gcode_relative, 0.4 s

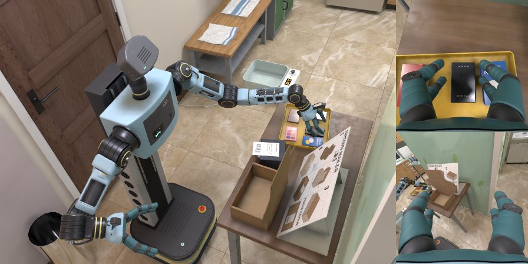R 375 -442 392, 76 53 -37, 47 -85 -24, 112, tips 19 -66 131, 19 66 131, -19 66 131, -19 -66 131. L 657 460 41, 57 7 -82, 13 -99 1, 61, tips 19 39 131, 19 -39 131, -19 -39 131, -19 42 133. Base. Camera 824 -773 1348, -39 55 -74, 88 46 -11

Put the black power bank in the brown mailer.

T1 G91 G1 X-0.3 Y-0.3 Z0.0
T2 G91 G1 X-3.9 Y2.4 Z-9.6 A0.0 B0.0 C0.0 S61.7
T2 M100 (ring) 0.0 -3.0 -1.1
